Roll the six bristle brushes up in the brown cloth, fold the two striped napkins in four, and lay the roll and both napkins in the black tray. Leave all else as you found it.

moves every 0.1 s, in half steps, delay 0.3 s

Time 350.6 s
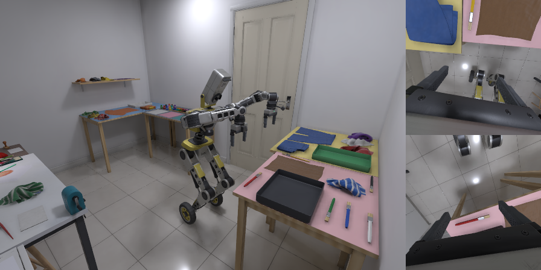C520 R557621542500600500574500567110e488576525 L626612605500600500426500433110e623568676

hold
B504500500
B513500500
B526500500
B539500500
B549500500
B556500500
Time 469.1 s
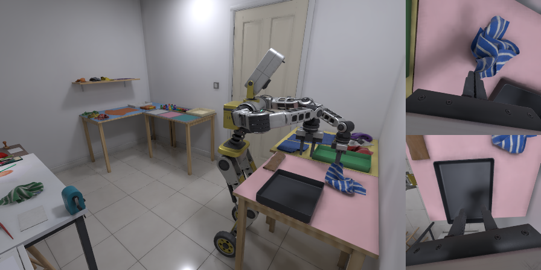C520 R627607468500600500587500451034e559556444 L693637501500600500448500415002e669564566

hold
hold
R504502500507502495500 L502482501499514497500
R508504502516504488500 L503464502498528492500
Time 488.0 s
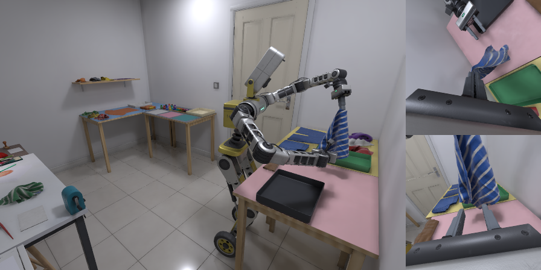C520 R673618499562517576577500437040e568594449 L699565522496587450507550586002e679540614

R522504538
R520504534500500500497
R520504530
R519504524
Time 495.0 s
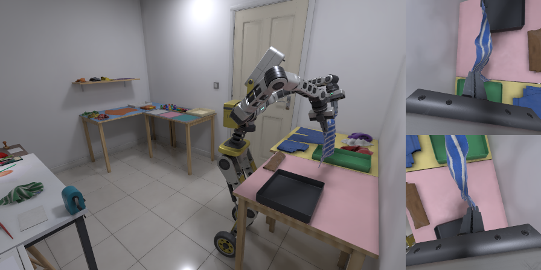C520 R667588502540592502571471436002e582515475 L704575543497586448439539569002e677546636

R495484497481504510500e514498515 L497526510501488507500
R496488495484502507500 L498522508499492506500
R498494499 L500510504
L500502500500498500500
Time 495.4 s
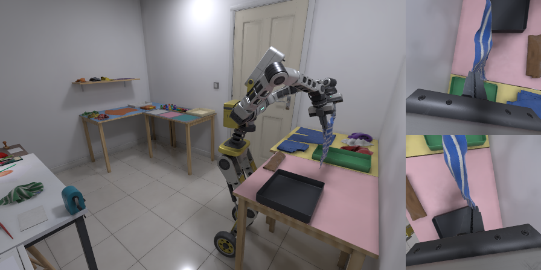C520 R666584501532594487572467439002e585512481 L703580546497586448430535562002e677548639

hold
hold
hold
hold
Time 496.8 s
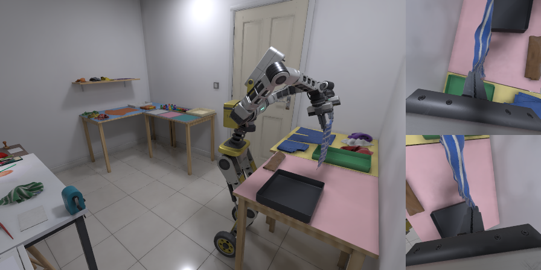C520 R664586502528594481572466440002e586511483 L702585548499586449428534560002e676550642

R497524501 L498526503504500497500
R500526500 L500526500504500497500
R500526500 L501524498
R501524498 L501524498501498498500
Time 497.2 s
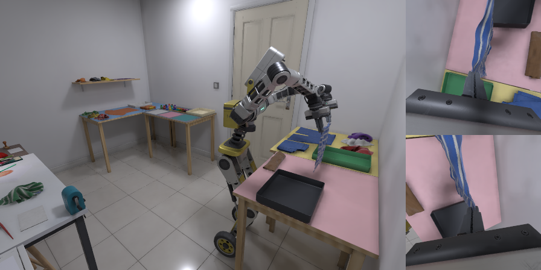C520 R662592502527594478572466440002e589512484 L701591549501587451428534560002e676551644

R503522499e511516488 L502524501501498498500
R503522499e512520484 L503522499501498498500e501498498
R505520496 L505520496502498497500
R506520494498500499500 L507518492
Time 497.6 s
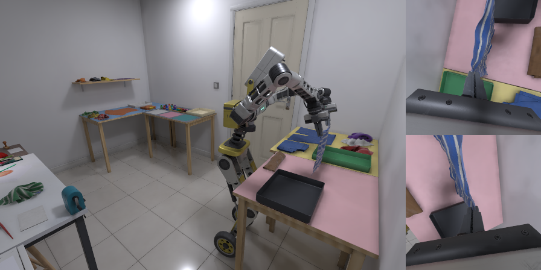C520 R662597502526594478572466440002e591514483 L701597549502588453428534560002e676553643

R512518491497498496500 L510520490502500497500
R516520488e513518489 L516518488500498496500
R518520485498500499500e515526481 L517518486500498496500
R518520485497502496500e515524486 L518522485500498496500
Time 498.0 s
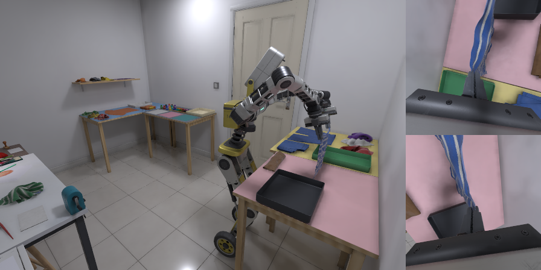C520 R664602501527594478572465440002e593517482 L702601548504588454428535560002e677553641

R519522483e515526486 L520524484500498496500
R521526482497500498500e517532482 L520526484500498496500
R522530481e518532485 L524530481500498496500
R525530480497500496500e518534485 L526530478
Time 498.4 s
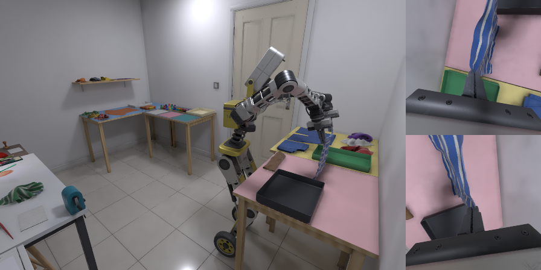C520 R668606498529593476571463441002e597523478 L706606545508588454429537559002e679554638

R526530478e517538482 L526530478500500496500
R526530478499500497500e516534488 L526530478498498495500
R526530478499500497500e515528494 L525530480498498495500
R525528480497500496500e514532492 L524528481
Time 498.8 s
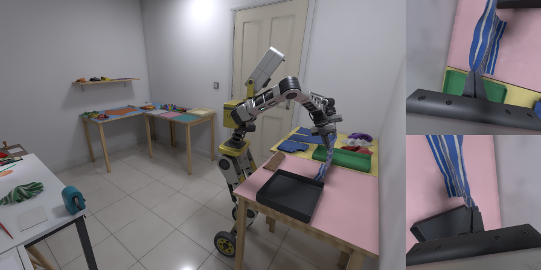C520 R673613494530592475571460441002e601531475 L712612541511588454429539559002e681555632

R525528480e512540486 L525526480499498497500
R523526479e512536491 L525528480499498497500
R522526481498500499500 L524526481500498496500
R524526481497498498500 L524526481
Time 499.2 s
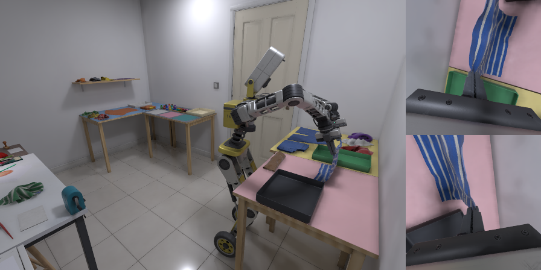C520 R679619489532591474570458442002e604538473 L717619536514588454430541558002e683558626

R524524481 L522524481499500497500
R522524481499500497500 L522524481499500497500
R521524482e509530496 L524522481500498496500
R523522483497500496500e508536493 L521522482
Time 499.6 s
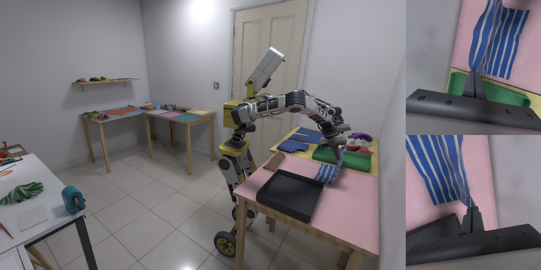C520 R684625485533590473570457443002e607544473 L723625532516587454430543558002e684562620

R521522482e509534496 L521522482498500499500
R520522484 L521522482497500498500
R520520484499500497500 L521520482
R520520484 L520520484
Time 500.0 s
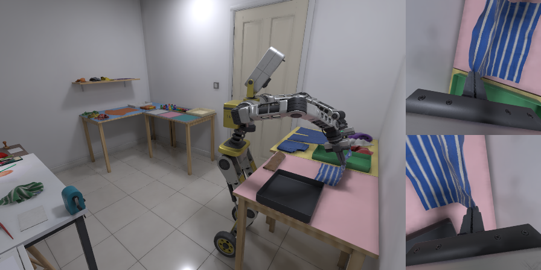C520 R689630480534590472569455443002e609551472 L727630528518587454431544557002e685565614

R519518483498500499500 L519520483499500497500
R518518485498500499500 L518516485
R512510491 L511510492
L504504497
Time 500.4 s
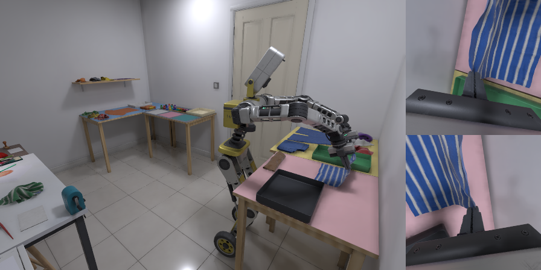C520 R693635477535589471568454443002e612556473 L732635524519586453432546557002e685570608

hold
hold
hold
hold
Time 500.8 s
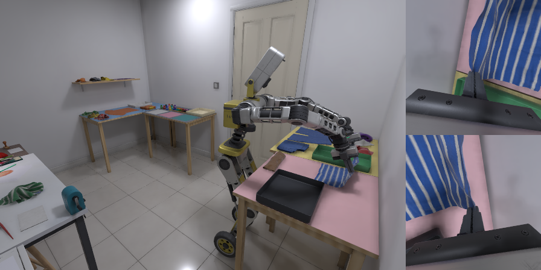C520 R695637475536589471568454443002e612558474 L734637522520586453432547557002e684571606

R492500507499500497500 L493500508498498499500
R485500514497500496500 L486500513497498496500
R481500517 L483500518e502482529
R481502517498500499500 L481500517499500497500
R482504515498500499500e492498491 L482502515499500497500
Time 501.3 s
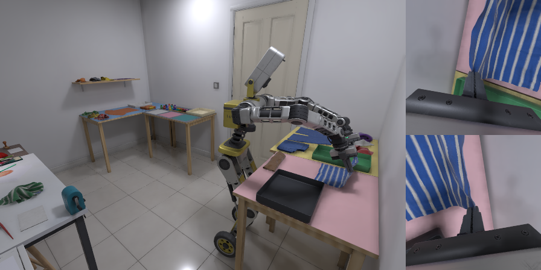C520 R694637477537588470567452444002e612557473 L732637524521585452432548556002e685570609

R481502517497500498500e491502488 L481502517
R479504518e493500492 L479504518499500497500
R479506518499500497500 L479504518497500496500
R479508518497500496500 L478506519
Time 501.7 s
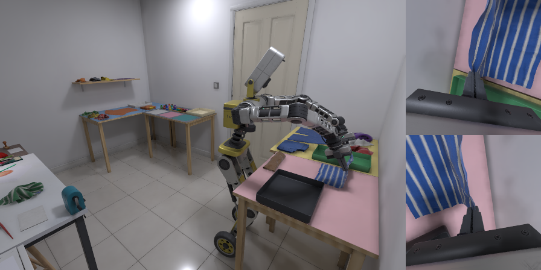C520 R690637480538587468567450445002e610556472 L728637527523585452433549556002e685567614

R478508519 L476510519498500499500
R478510519498500499500 L479512518498500499500
R477512517498500499500 L479512518497500498500
R477514517497500496500 L478512519497500496500
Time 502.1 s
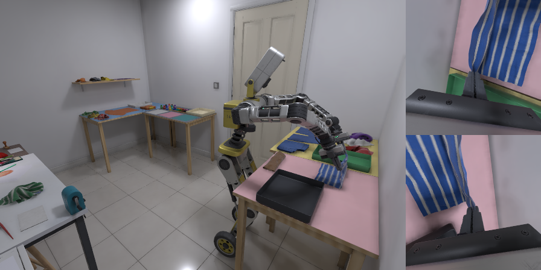C520 R685639485540586467566448445002e609555471 L723639531524584451434552555002e684566620

R478516519497500496500 L478516519497500496500
R478520519497500496500e500518496 L477518517497500496500
R479520518497500496500e497528489 L479520518497500496500
R480520516497500496500e502526497 L479522518497500496500
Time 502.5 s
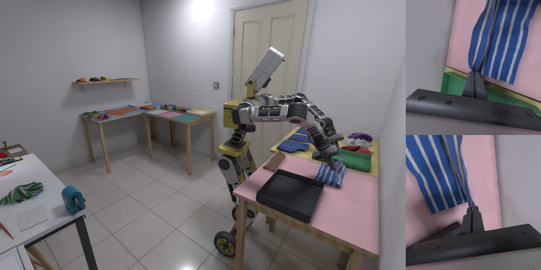C520 R680642489542584466565446446002e609555471 L718641536526582449436554554002e684566626

R481522517497500498500 L480522516497500498500
R481524517497500498500 L482524515497500498500
R482524515497500496500 L484524516497498496500
R484526512497500496500 L483524514496500495500
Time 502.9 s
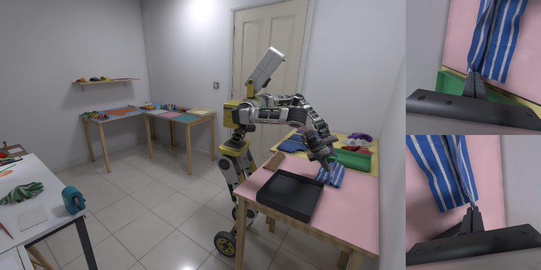C520 R675646492544582464563443447002e610560470 L714646539528580447437557553002e683569630

R484528512497500496500 L484526512496500495500
R487526511496500495500 L487526511497500496500
R488524509 L490526510497500496500
R491524508 L491524508
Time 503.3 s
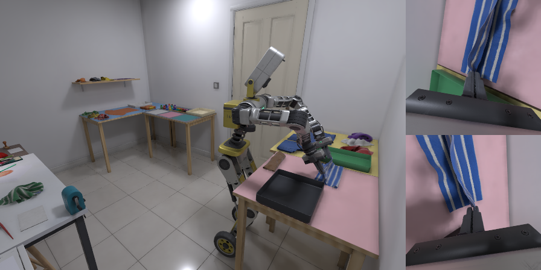C520 R671652495546580462562440448002e611564471 L710652542531578445439560551002e681574634

R491524508 L492524507
R492522507 L493522505
R493522505 L493522505
R495522504 L494522506
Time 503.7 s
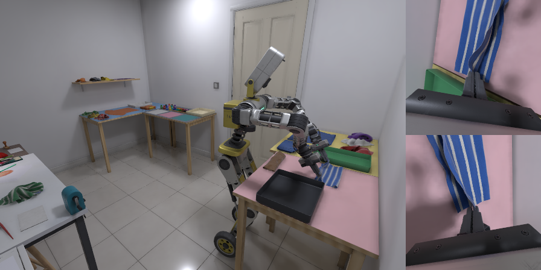C520 R669658497547579461561439449002e612569472 L708657544532577445440562551002e680578636

R498518503 L497518505
R497512501 L497510501
hold
R500500500 L500500500
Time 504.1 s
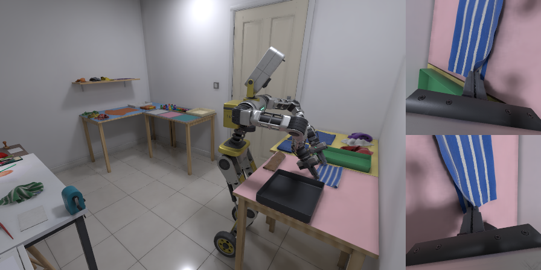C520 R668662498547579461561439449002e613572473 L707662546532577445440562551002e680582637

hold
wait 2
R504502497 L503502495
R506504494 L505504491
R505502496 L504504493
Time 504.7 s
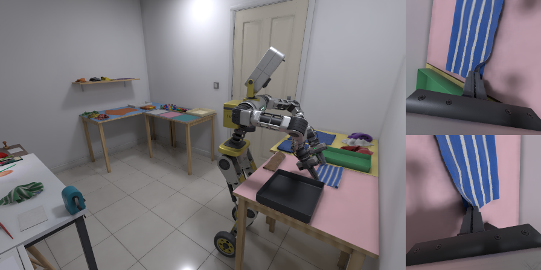C520 R668663499547579461561439449002e613573473 L706662546532577445440562551002e680582636

hold
hold
hold
R501498498498500499510 L502498501500500500510
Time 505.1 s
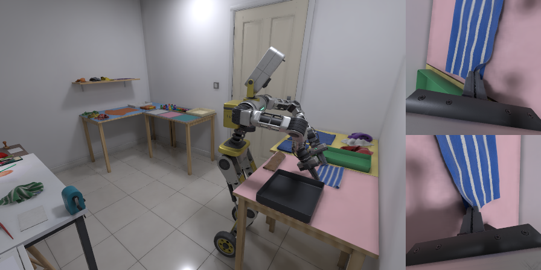C520 R669663498547579461561439449002e613573473 L707663544532577445440562551002e680582635

R502496497498500499509 L503496499500500500509
R504496497 L504494497
R504496497500500500505 L502496497500500500505
R504496497 L504496497
R502496497 L504496497
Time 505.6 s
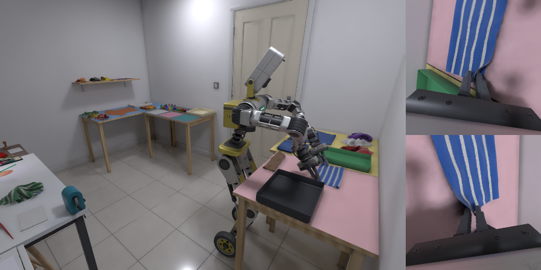C520 R669662497547579461561438450011e613573473 L707662544532577445440562551011e680582635

L501496498
hold
hold
hold
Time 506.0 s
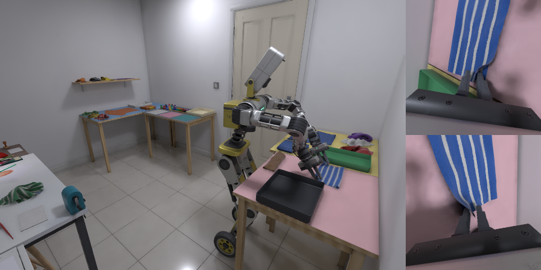C520 R670662497547579460561438450016e612572473 L708661544532577445440562551016e680581634

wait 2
R495498504 L495500504
R491498508500500500503 L491498508500500500503
R490496510 L489496512
R487496511 L490496510
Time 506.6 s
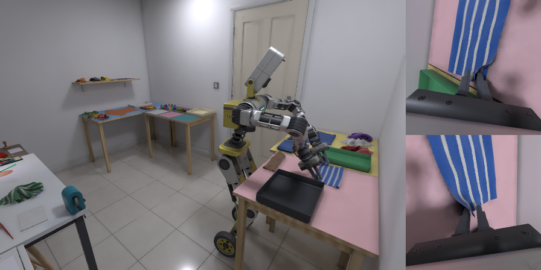C520 R669662497547579461561438450016e612572473 L708661544532577445440562551016e680581635

R487494511 L488494509
R488492509e502488501 L490492510
R488490509 L487490511e497490514
R487490511502500501505 L487490511502500501505
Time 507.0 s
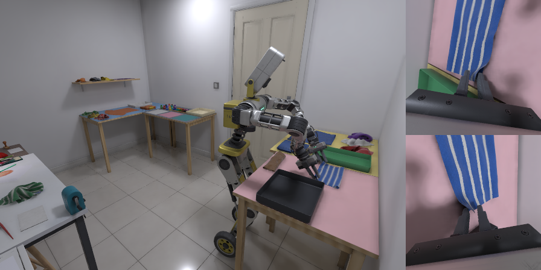C520 R666661499547579461561438450019e612572473 L705660546532577445440562551019e679581638

R486486513506500506500 L487486511510496503500
R484480512511500513508 L484480512517494507508
R483470514512500516500 L482470511520494509500
R483462514512500516511 L480464512520494509503
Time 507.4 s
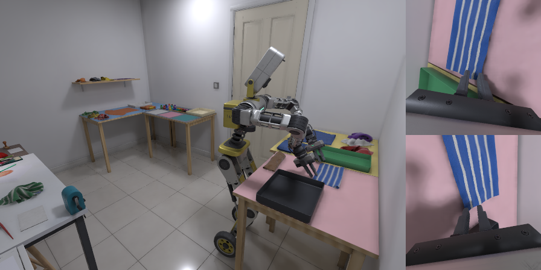C520 R663658502546580462562440449019e612569472 L702658549532579447438559552024e679578640

R482456515513500514500 L478456511520494509500
R483456514513500514500 L480456512520494509500
R489472508508500509500 L487472507
R496490503503500504500 L495490502503500502500
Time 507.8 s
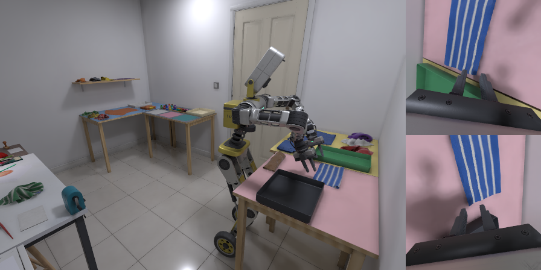C520 R660650505536588470568453444030e609562469 L698650551528588461432547557030e680571638

hold
hold
R491498492502500501500 L503502486500486504500
R481496485503500504500 L503502474501472510503
